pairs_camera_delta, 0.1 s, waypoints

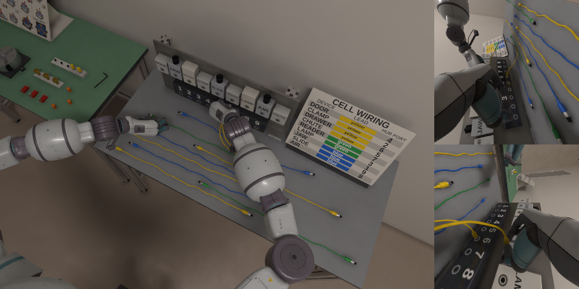R 48 -160 1255, 37 -37 85, -88 -42 20, 2, tips 24 42 133, 27 71 135, 9 56 78. L -254 -108 1286, 25 -42 87, -96 -22 17, 6, tips 24 -39 133, 27 -77 135, 9 -54 93. Base. Camera 1279, 0 -42 -91

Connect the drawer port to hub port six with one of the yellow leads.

R: position x=+0 y=-2 z=+0 rotation rx=+0.2 ry=-0.4 rz=+0.2 grip=-2 thumb thumb_x=+1 thumb_y=+6 thumb_z=-2 index index_x=+1 index_y=-6 index_z=-3 middle middle_x=+0 middle_y=+0 middle_z=+1 | L: position x=+0 y=+0 z=+0 grip=+1 thumb thumb_x=+0 thumb_y=+1 thumb_z=+0 index index_x=+0 index_y=+0 index_z=+0 middle middle_x=+0 middle_y=+0 middle_z=+0 | base forward=+1 left=+0 turn_left=+0.0
